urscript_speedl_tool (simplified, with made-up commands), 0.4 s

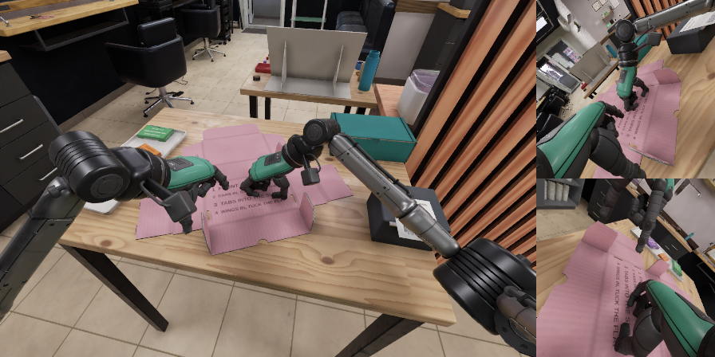R 1 438 384, -1 100 1, -99 -1 12, 17, tips 15 24 104, 17 68 105, 7 44 73, -9 41 64, -22 39 58. L -109 349 288, 5 99 9, -51 11 -86, 67, tips 15 9 124, 15 -102 125, 6 -44 74, -9 -40 66, -21 -39 59. Base. Head -6 34. Camera 434, 1 69 72, 100 -2 0

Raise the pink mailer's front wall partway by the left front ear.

right: speedl(in_tool([0.000, 0.000, 0.000, 0.00, 0.00, 0.00]), a=5)
right: rq_move(202)
right: set_thumb([0.000, 0.000, 0.000])
right: set_index([0.000, 0.000, 0.000])
right: set_middle([0.000, 0.000, 0.000])
right: set_ring([0.000, 0.000, 0.000])
right: set_little([0.000, 0.000, 0.000])
left: speedl(in_tool([0.018, 0.026, -0.016, 0.15, -0.16, 0.53]), a=5)
left: rq_move(117)
left: set_thumb([0.000, -0.019, 0.003])
left: set_index([0.000, 0.019, 0.003])
left: set_middle([0.000, 0.000, -0.003])
left: set_ring([-0.001, -0.001, -0.003])
left: set_little([0.000, 0.000, 0.000])
set_base([0.000, 0.000, 0.000])
set_head([0.00, 0.00])
